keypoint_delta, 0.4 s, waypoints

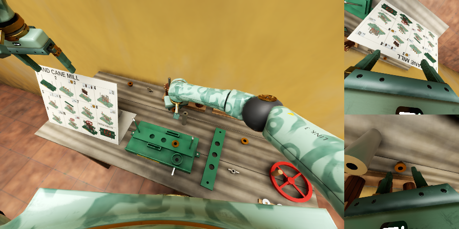R 14 576 445, -6 94 32, -98 0 -19, 52. L -398 282 385, 0 99 15, -100 -1 6, 110. Base. Camera 622, 0 82 57, 100 0 0

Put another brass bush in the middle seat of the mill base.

R501510506494501499506501503 L500500500 B500500500
